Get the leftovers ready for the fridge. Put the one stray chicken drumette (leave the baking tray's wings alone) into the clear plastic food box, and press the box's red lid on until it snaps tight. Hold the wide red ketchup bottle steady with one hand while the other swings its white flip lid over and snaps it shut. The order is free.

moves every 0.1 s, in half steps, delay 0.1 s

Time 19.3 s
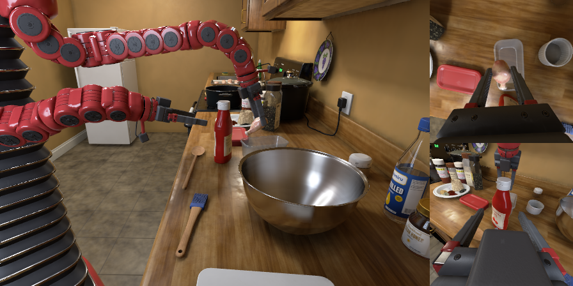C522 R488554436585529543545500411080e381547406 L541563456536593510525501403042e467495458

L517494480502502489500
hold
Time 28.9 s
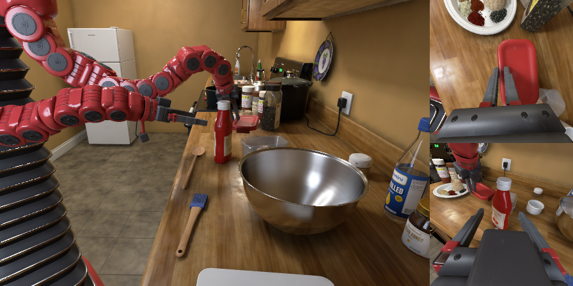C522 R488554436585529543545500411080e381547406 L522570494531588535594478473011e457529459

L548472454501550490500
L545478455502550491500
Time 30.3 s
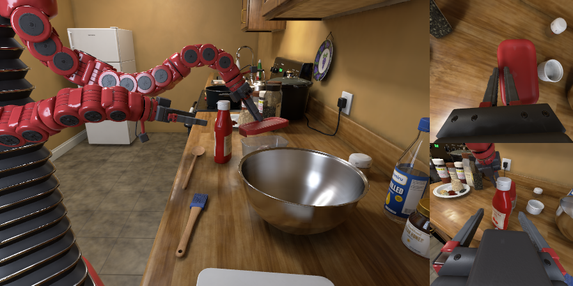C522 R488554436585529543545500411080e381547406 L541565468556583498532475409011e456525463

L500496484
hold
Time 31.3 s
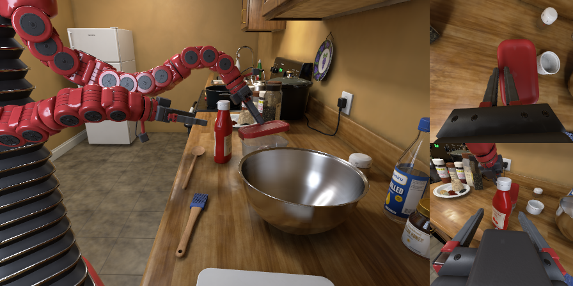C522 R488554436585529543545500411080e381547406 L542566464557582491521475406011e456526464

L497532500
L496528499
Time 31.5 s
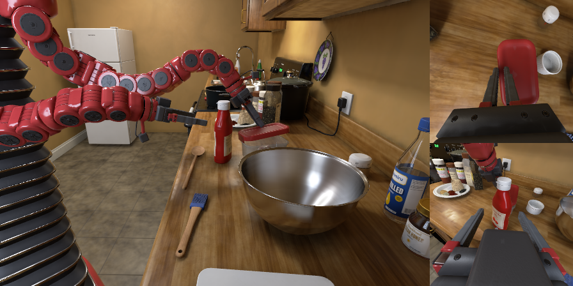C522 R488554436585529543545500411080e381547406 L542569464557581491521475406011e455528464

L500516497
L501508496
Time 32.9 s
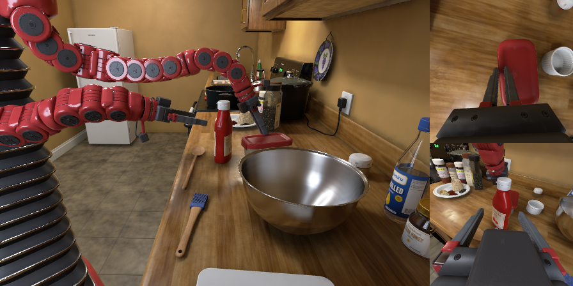C522 R488554436585529543545500411080e381547406 L545576462546589495524482404011e463518466

hold
hold
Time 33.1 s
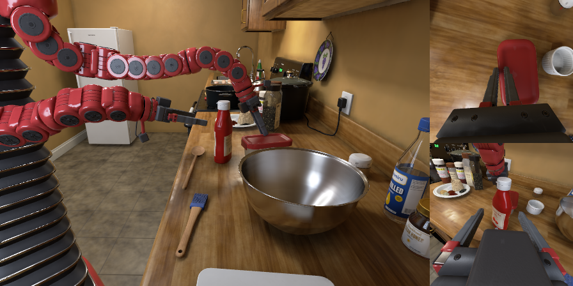C522 R488554436585529543545500411080e381547406 L545576462545589495524482405011e464516467

hold
L496496502500500500514
hold
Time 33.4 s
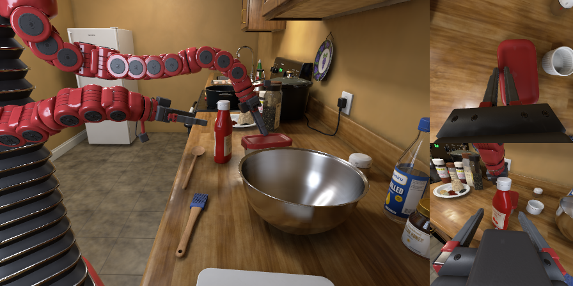C522 R488554436585529543545500411080e381547406 L545576462545589495524482405011e464515467

hold
hold
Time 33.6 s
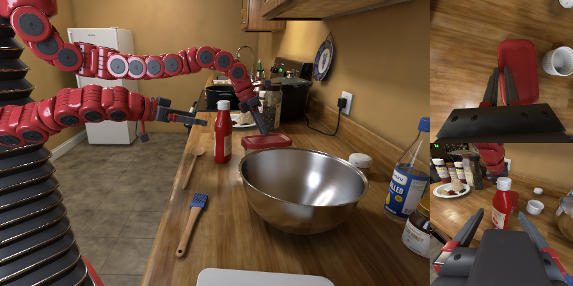C522 R488554436585529543545500411080e381547406 L545576463545589495524482405018e464515467

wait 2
L499488492
L501474477
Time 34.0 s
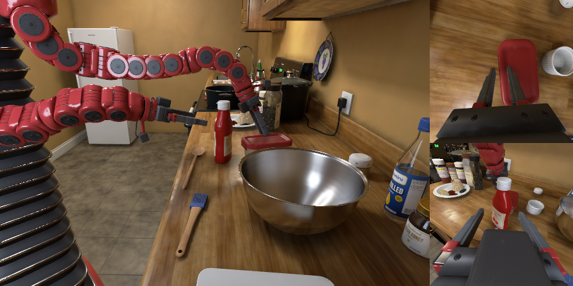C522 R488554436585529543545500411080e381547406 L545576463545589495524482405025e464515467

L507468450
L512476417
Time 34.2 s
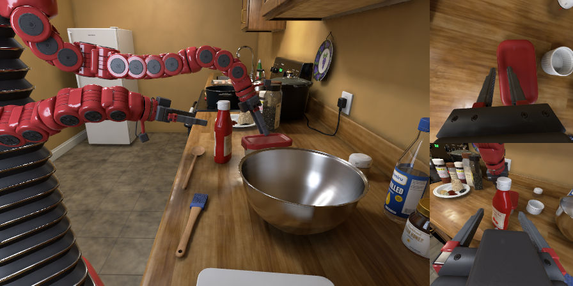C522 R488554436585529543545500411080e381547406 L545575462545589495524482405025e464514466

L514494408
L509512423
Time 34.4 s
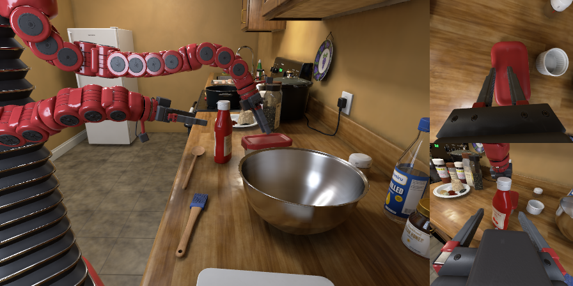C522 R488554436585529543545500411080e381547406 L546572457545589495524482405025e465512463

L506518454
L500518479
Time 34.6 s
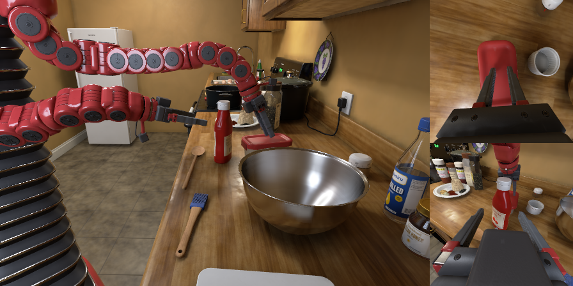C522 R488554436585529543545500411080e381547406 L548573449545589495524482405025e467509459

L497518492
L495518496
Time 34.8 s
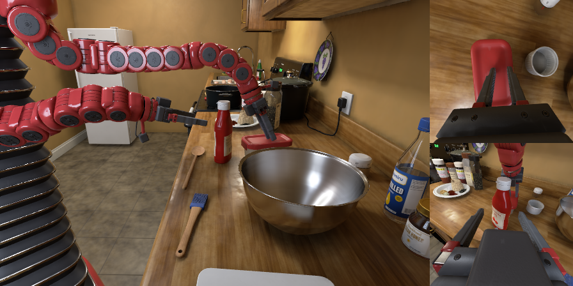C522 R488554436585530543545500411080e381547406 L548575447545589495524483405025e468509457

L494520498
hold
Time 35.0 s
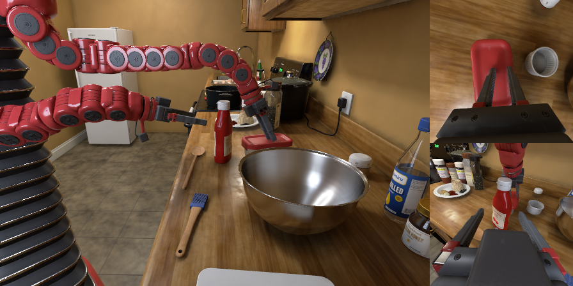C522 R487554436585529543545500411080e381547406 L548575447545589495524482405025e468509457

hold
hold
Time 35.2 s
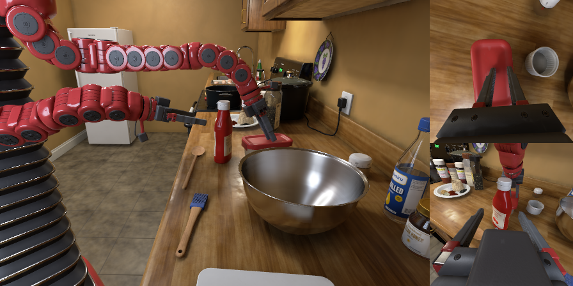C522 R487554436585529543545500411080e381547405 L548575447546589496524483405025e468509456

hold
L495522496
L495524496
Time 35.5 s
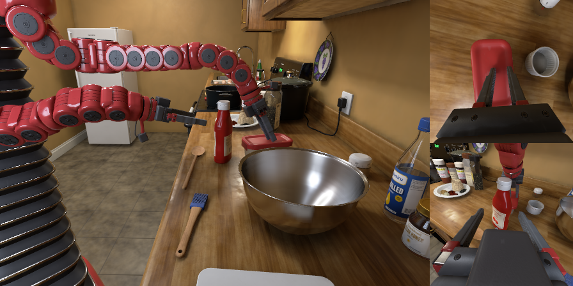C522 R487554436585529543545500411080e381547405 L548575447546589496524483404025e468509456

L495528496
L495530496
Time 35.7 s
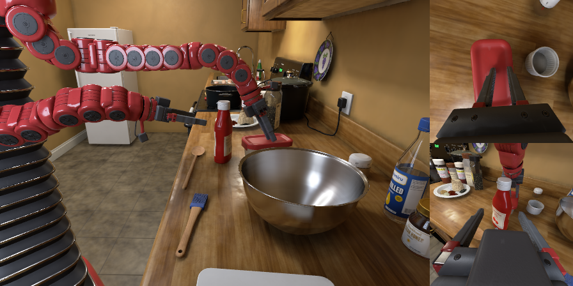C522 R487554436585529543545500411080e381547405 L548575447546589496524483404025e468509456

hold
hold
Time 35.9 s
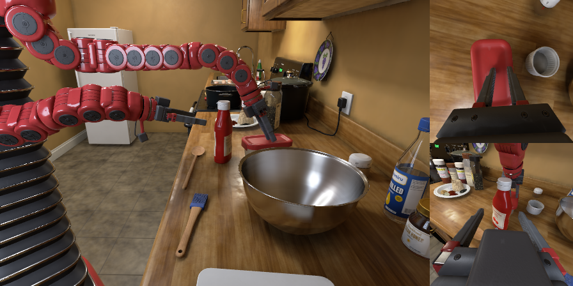C522 R487554436585529543545500411080e381547405 L548576447546589496524483404025e468509456

L495528496
hold
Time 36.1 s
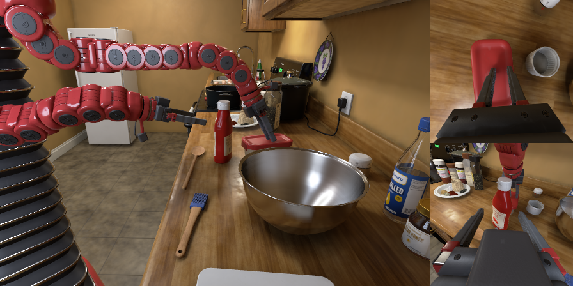C522 R487554436585529543545500411080e381547405 L548576447546589496524483404025e468509456

hold
L495508496
L494488498497500503540
L494464500496500502540
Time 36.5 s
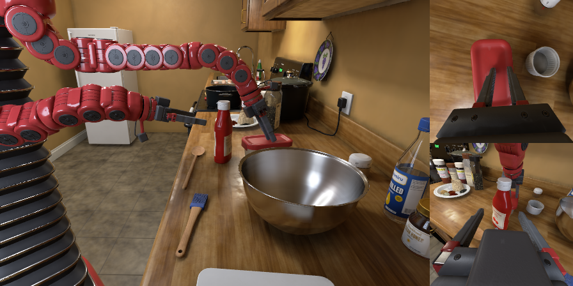C522 R487554436585529543545500411080e381547405 L548576447546589496524484404025e468509456

L491442511497500500540
L483418528497500500535
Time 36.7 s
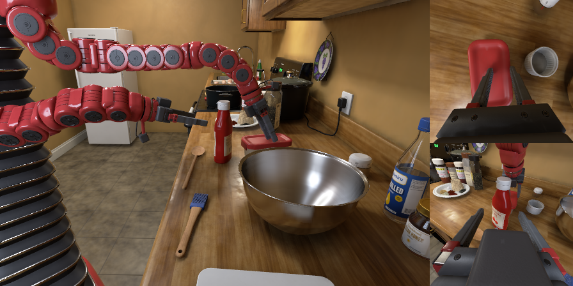C522 R488555436585530543545500411080e381547405 L549575447545589496524483404045e468508456

L475406547
L471404560
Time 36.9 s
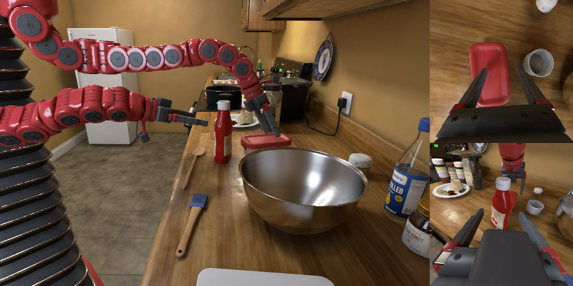C522 R488554436585530543545500411080e381547406 L548569448545589495524483405074e467507458

L470408564
L477418557
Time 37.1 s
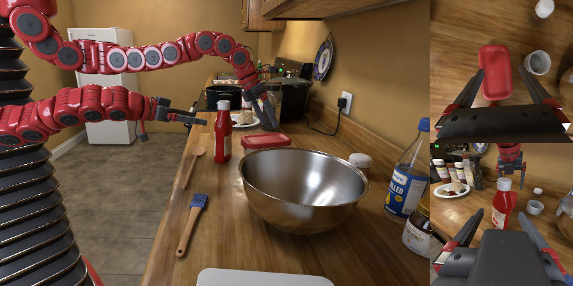C522 R488554436585529543545500411080e381547406 L546562452545589495525482405080e465506461

L479438545
L486458528
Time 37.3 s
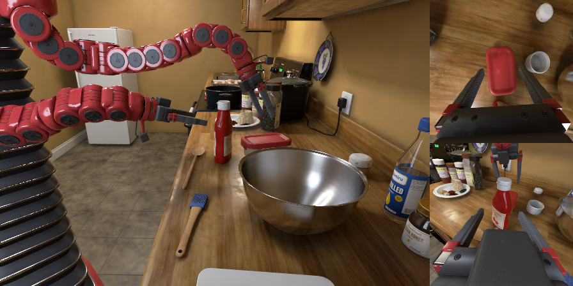C522 R488554436585529543545500411080e381547406 L544556457545589495525482405080e464504464

hold
L495490506
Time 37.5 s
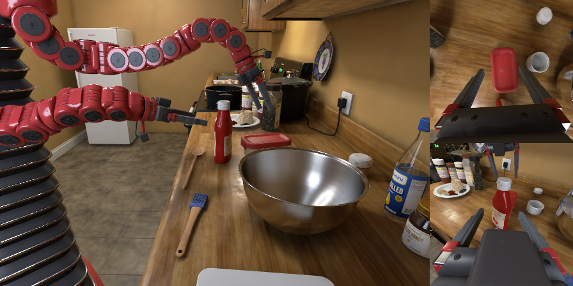C522 R488554436585529543545500411080e381547406 L543551460545589495524482405080e464502466

hold
hold
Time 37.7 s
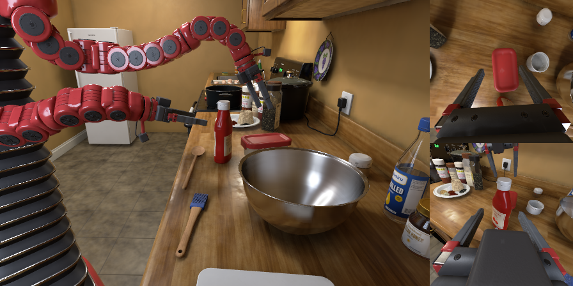C522 R488554436585529543545500411080e381547406 L543551461545589495524482405080e464501467

hold
hold
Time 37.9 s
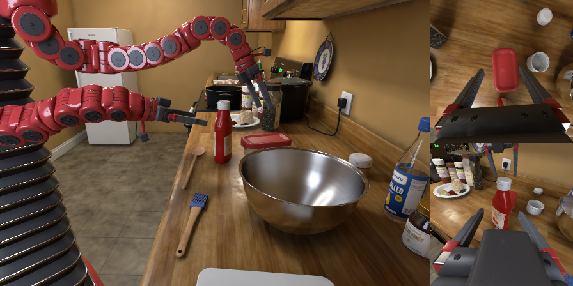C522 R488554436585529543545500411080e381547406 L543551461545589495524482405080e464501467

hold
hold
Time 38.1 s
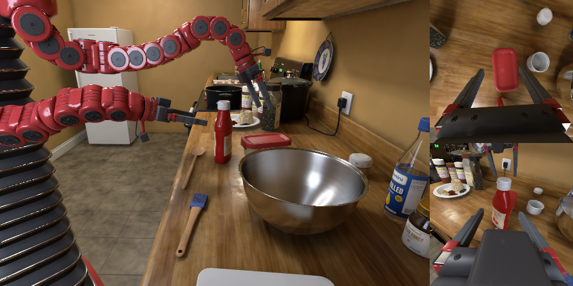C522 R488554436585529543545500411080e381547406 L543551461545589495524482405080e464501467

hold
hold
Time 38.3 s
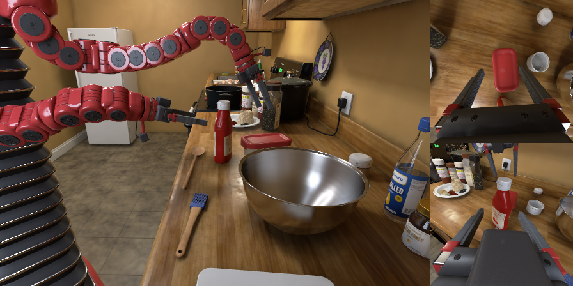C522 R488554436585529543545500411080e381547406 L543551461545589495524482405080e464501467

hold
hold
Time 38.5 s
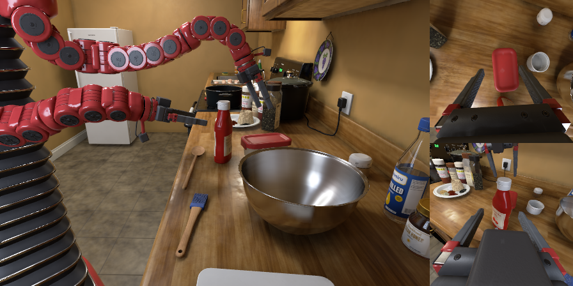C522 R488554436585530543545500411080e381547406 L543551461545589495524482405080e464501467

done
